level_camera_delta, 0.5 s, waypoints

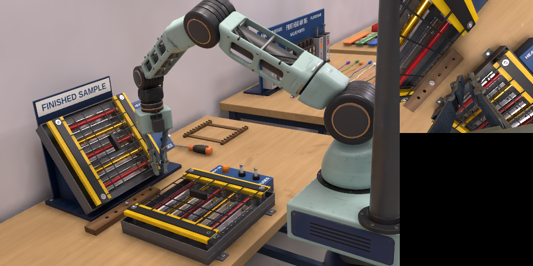R -171 606 1330, 0 100 0, 93 0 37, 12. Base. Camera 714, -3 36 93, 100 8 0

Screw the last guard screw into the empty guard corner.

R395532445500442500500
